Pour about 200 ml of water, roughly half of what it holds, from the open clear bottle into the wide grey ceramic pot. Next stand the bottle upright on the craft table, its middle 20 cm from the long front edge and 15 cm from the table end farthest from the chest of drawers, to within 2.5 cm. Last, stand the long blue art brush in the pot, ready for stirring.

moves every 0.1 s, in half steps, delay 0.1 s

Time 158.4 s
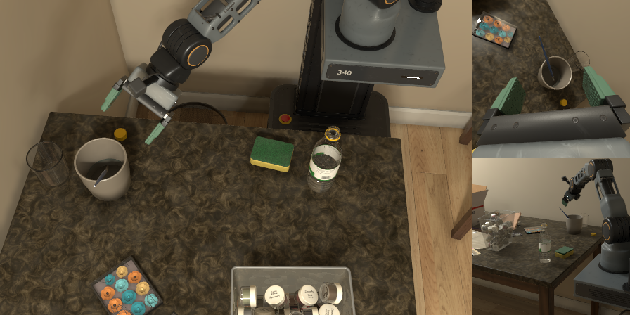C558 R445708399438563454422456545094e540649470

hold
hold
hold
hold
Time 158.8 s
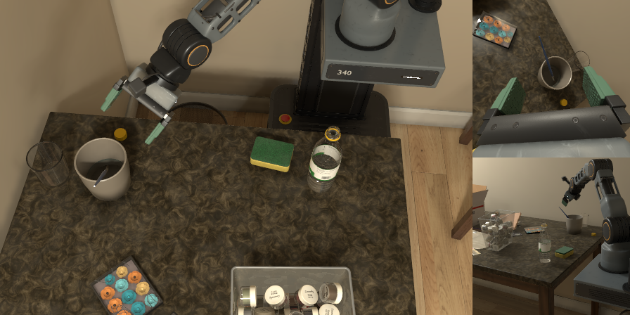C558 R445708399438563454422456545094e540649470

done
